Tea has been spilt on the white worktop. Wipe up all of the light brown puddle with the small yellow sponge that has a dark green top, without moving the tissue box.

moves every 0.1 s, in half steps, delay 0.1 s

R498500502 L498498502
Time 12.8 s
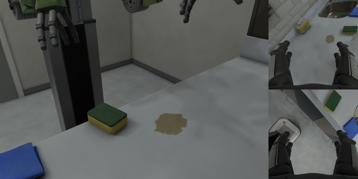C529 R442548409518596477486479403126t518426647i518574647m482574647r482426647e390530474 L552523409498555416411538526126t518574647i518426647m482426647r482574647e502529502

R507502493500504498500t500505500i500495500m500495500r500505500
R521506476502510496500
R537512456505516492500t500504500i500496500m500496500r500504500
R553518437505522490500t500505501i500492502m500492502r500508502
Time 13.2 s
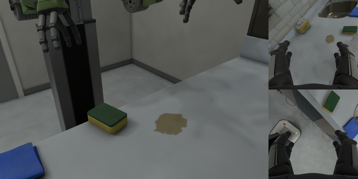C529 R445549405519596477481481404122t518431647i518569647m482569647r482431647e392530472 L552523409498555416411538526126t518574647i518426647m482426647r482574647e502529502

R565526425505528489500t500524504i500464504m500464504r500536504 L500500500
R569534417507532487500t500504502i500493502m500493502r500507502e556520428 Le500498500
R569540417507532487500t500518501i500472500m500472500r500528500e556520428 Le500496500
R567544419505530487500t500487497i500520496m500520496r500480496
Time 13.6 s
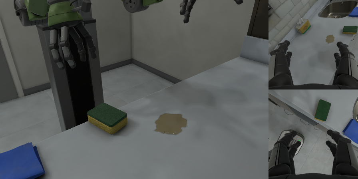C529 R459555389522595479460489409091t518443650i518550651m482550651r482450651e403533458 L552524409498555417411538527126t518574647i518426647m482426647r482574647e502529502

R565546425505528489500
R560548430505528489500t500485497
R548542443505522490500t500495498
R535530460503516492500
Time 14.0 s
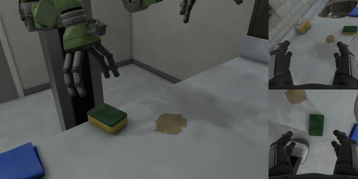C529 R473566373524595480442498419117t518433647i518566648m482566648r482434648e413534444 L552523409498555417411538526126t518574647i518426647m482426647r482574647e501529502

R521516476501510494500
R507506493
hold
hold
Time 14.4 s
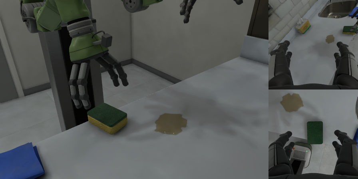C529 R477569368526594479437500422119t518433646i518567647m482567647r482433647e416534440 L552524409498555417411538526126t518574647i518426647m482426647r482574647e501529502

hold
hold
R498516496t500504500i500498499m500498499r500502499
R499536492t500510500i500492499m500492499r500508499
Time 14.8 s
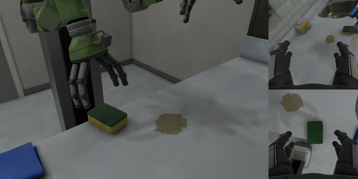C529 R477569368526594479437500422119t518433646i518567647m482567647r482433647e416534440 L552523409498555416411538526126t518574647i518426647m482426647r482574647e501529502

R501556488t500512500i500489500m500489500r500511500
R505562487t500509500i500488500m500488500r500512500
R507556489t500506500i500487500m500487500r500513500
R507540491t500504500i500488500m500488500r500512500
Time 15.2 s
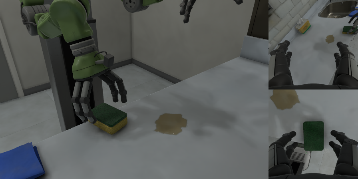C529 R478581366526594480437500422094t518445647i518555647m482555647r482445647e416537439 L552523409498555417411538526126t518574647i518426647m482426647r482574647e501529502

R502520496t500504500i500488500m500488500r500512500
R500504500t500506500i500488500m500488500r500512500
Rt500508500i500488500m500488500r500512500
Rt500509500i500488500m500488500r500512500
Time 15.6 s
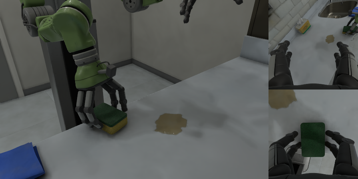C529 R479585364526594479437500422073t518451647i518540647m482540647r482460647e417537439 L552523409498555417411538527126t518574647i518426647m482426647r482574647e501529502

Rt500509500i500489500m500489500r500511500
Rt500510500i500495500m500495500r500505500
Rt500512500i500495500m500495500r500501500
Rt500512500i500495500m500494500
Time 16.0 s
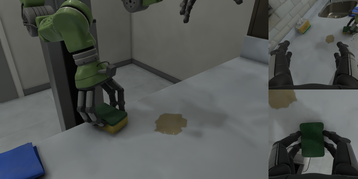C529 R479585365526594479437500422055t518462647i518533647m482534647r482464647e417537439 L552523409498555416411538527126t518574647i518426647m482426647r482574647e501529502

R498488502t500505500
R498476502t500501499i500498499m500498499
R500466500t500505499i500492498m500492498r500509499
R500464500t500507499i500491498m500491498r500510499
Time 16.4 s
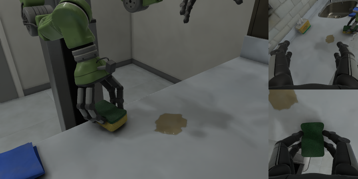C529 R479583365526594479437500422051t518466647i518532647m482533647r482463647e417537439 L552523409498555416411538527126t518574647i518426647m482426647r482574647e501529502

R498476502r500510498
hold
Rt500506499i500492499m500492499
Rr500507499
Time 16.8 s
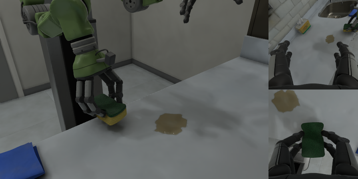C529 R478578365526594479437500422045t518468647i518529646m482530647r482467646e417536438 L552523409498555416411538527126t518574647i518426647m482426647r482574647e501529502

hold
Ri500493498m500492498r500507499
Rt500506499
Rr500507499
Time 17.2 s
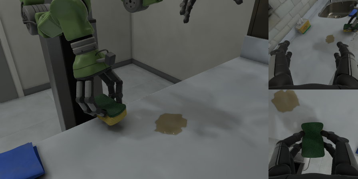C529 R478578365526594479437500422042t518469647i518527646m482529646r482468646e417536438 L552523409498555416411538527126t518574647i518426647m482426647r482574647e501529502

R498498502m500493499
Ri500493499
Rr500507499
hold
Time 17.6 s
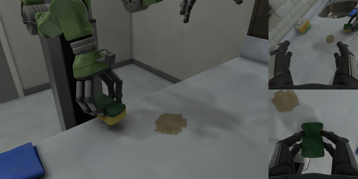C529 R478578365526594479437500422040t518470647i518527646m482528646r482468646e417536438 L552523409498555416411538527126t518574647i518426647m482426647r482574647e501529502

R510498497r500508499
R528500487m500493499
R551500473
R574502464
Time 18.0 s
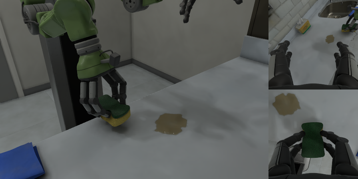C529 R482579363526594479437500422040t518471647i518526646m482528647r482469646e419535436 L552523409498555416411538526126t518574647i518426647m482426647r482574647e501529502

R589502455t500506499
R594502452
R589502455498500500500
R578504464i500493499m500492498
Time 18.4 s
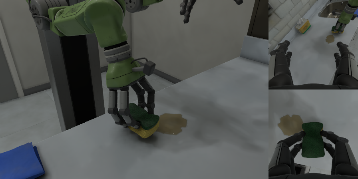C529 R499580354526595480437500422039t518471647i518526646m482528647r482469646e432528424 L552524409498555417411538526126t518574647i518426647m482426647r482574647e501529502

R562516483
R542530503
R532532524
R530520539i500493498
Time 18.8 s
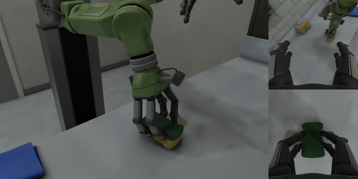C529 R514585350525595479437500422039t518472647i518526647m482528646r482469646e443522417 L552524409498555417411538526126t518574647i518426647m482426647r482574647e501529502

R535508550
R540504557r500507499
R544502559
R544502559
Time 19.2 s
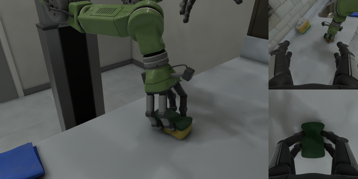C529 R521586359526594479437500422038t518472647i518526646m482528646r482470646e446522422 L552523409498555416411538526126t518574647i518426647m482426647r482574647e501529502

R538502556
R524502553
R502502538
R476502518
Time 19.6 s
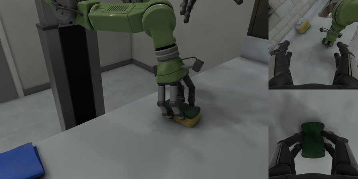C529 R530586371526594478437499422039t518472647i518526646m482528646r482470646e449523427 L552524409498555416411538526126t518574647i518426647m482426647r482574647e501529502

R459502491
R450502464
R449502448r500507499
R450502442
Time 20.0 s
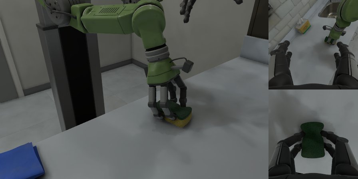C529 R522586368526594479437500422038t518472647i518526646m482527646r482470646e444525428 L552523409498555416411538526126t518574647i518426647m482426647r482574647e501529502

R450502440
R450502442
R453492451
R462474462
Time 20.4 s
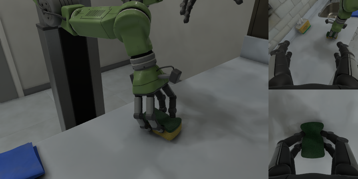C529 R513586356526594479437500422038t518472647i518526646m482527646r482470646e440525423 L552524409498555416411538527126t518574647i518426647m482426647r482574647e501529502

R462464480
R450466501
R431480523
R418488535
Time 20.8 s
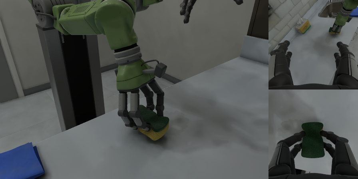C529 R503580353526594479437500422038t518472647i518526646m482527646r482470646e436526423 L552524409498555417411537527126t518574647i518426647m482426647r482574647e501529502

R421492538
R436496531
R462498518
R483500506
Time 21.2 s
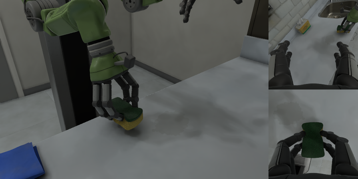C529 R488579360526594479437500422038t518472647i518526646m482527646r482470646e424532432 L552523409498555416411538526126t518574647i518426647m482426647r482574647e501529502

hold
hold
hold
R498498504
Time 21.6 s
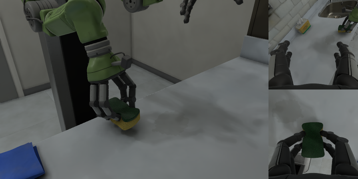C529 R487579360526594479437500422038t518472647i518526646m482527646r482470646e423532433 L552524409498555417411537527126t518574647i518426647m482426647r482574647e501529502

R489500507500502500500
R479502512
R468508517
R462516520
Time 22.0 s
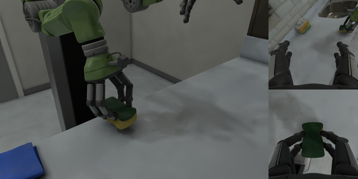C529 R485579362526594479436500423038t518472647i518526646m482527646r482470646e422533434 L552523409498555416411538527126t518574647i518426647m482426647r482574647e501529502

R466524516
R477528510
R489522505
R496512504
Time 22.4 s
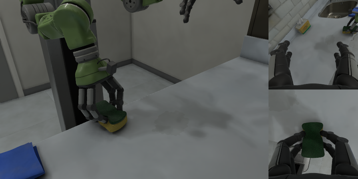C529 R479585365526594479437500423038t518472647i518526646m482527646r482470646e417535439 L552523409498555416411538526126t518574647i518426647m482426647r482574647e501529502

hold
hold
hold
R498496502t500501500i500497500m500497500r500503500
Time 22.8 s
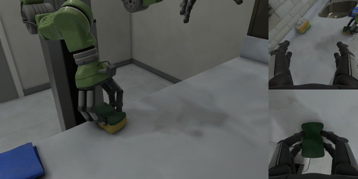C529 R479585365526594479436500423038t518472647i518526646m482527646r482470646e416536440 L552523409498555416411538527126t518574647i518426647m482426647r482574647e501529502

R498494504t500483504i500517505m500516505r500485504
R493484505t500464503i500540503m500539503r500464502
R491472507t500463499i500543498m500542498r500461498
R485450512t500471495i500532495m500531495r500471496
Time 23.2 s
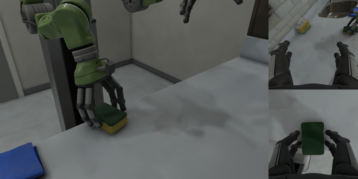C529 R478584365526594479437500423073t518454651i518543651m482544651r482454650e416535440 L552524409498555417411538527126t518574647i518426647m482426647r482574647e501529502

R475432523t500486496i500515496m500514496r500487497
R461430540
R450436553t500499500i500501500
R445446560
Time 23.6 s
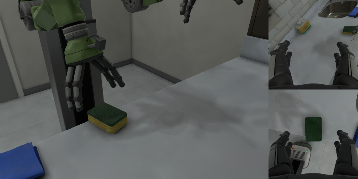C529 R473572370526594478437500423126t519426646i518574647m482573647r482426647e413533444 L552524409498555416411538527126t518574647i518426647m482426647r482574647e501529502

R447456559
R457468548502500500500
R470478533
R484490518
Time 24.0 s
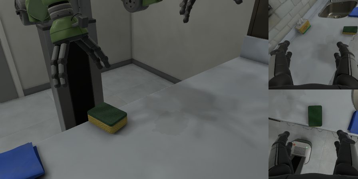C529 R462561383526594478436500423126t519426647i518574647m482574647r482426647e405531454 L552523409498555416411538527126t518574647i518426647m482426647r482574647e501529502

hold
hold
hold
hold
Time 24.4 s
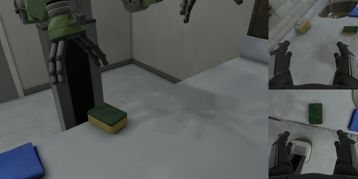C529 R461561384526594479436500423126t519426647i518574647m482574647r482426647e404531456 L552524409498555417411538527126t518574647i518426647m482426647r482574647e501529502

hold
hold
hold
hold
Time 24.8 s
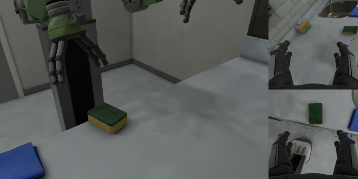C529 R461560384526594479436500423126t519426647i518574647m482574647r482426647e404531456 L552523409498555416411538526126t518574647i518426647m482426647r482574647e501529502

hold
hold
hold
hold
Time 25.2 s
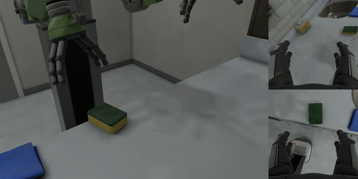C529 R461561384526594479436500423126t519426647i518574647m482574647r482426647e404531456 L552523409498555416411538527126t518574647i518426647m482426647r482574647e501529502

hold
hold
hold
hold
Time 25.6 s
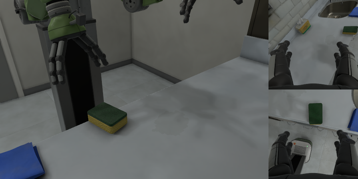C529 R461561384526594479436500423126t519426647i518574647m482574647r482426647e404531456 L552523409498555416411538526126t518574647i518426647m482426647r482574647e501529502

done
